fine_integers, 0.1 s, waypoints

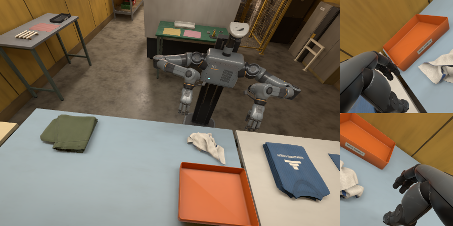R 543 -192 247, 1 0 -100, 100 1 1, 55, tips 17 11 124, 27 83 125, 6 83 125, -16 83 121. L 540 198 248, 1 -1 -100, -100 -1 -1, 55, tips 16 -11 123, 27 -83 124, 6 -83 124, -16 -82 121. Base. Camera 1249 -174 959, -67 -11 -74, -25 96 8
54266,-19201,24680,22072,22276,111,5537,1716,1080,12394,2681,8256,12469,560,8276,12493,-1580,8283,12095,54047,19832,24818,-22338,22082,-171,5503,1625,-1107,12331,2681,-8252,12444,560,-8269,12435,-1578,-8248,12079,0,0,0

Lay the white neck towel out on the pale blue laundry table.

54172,-19368,24680,21997,22367,111,5555,1724,1055,12393,2641,8279,12469,560,8281,12489,-1547,8304,12096,54063,19693,24871,-22176,22213,-178,5491,1636,-1107,12333,2651,-8275,12444,560,-8251,12406,-1553,-8176,12076,-1,0,663
